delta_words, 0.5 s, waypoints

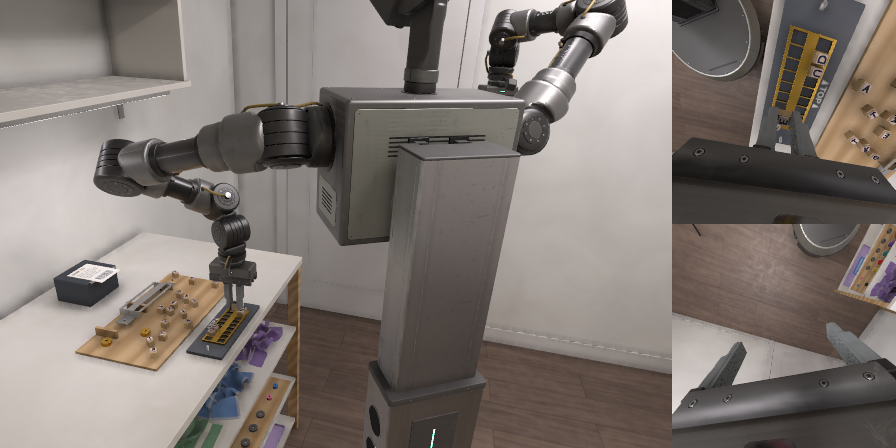R 483 252 1387, 0 100 0, -96 0 -30, 110. L -238 675 1021, 0 100 0, -98 0 21, 17. Base. Camera 742, 2 39 92, 100 -4 0

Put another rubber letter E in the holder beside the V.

R near 1 tipaway 0 L right 5 down 12 away 2 cw 1 close 4 B500500500
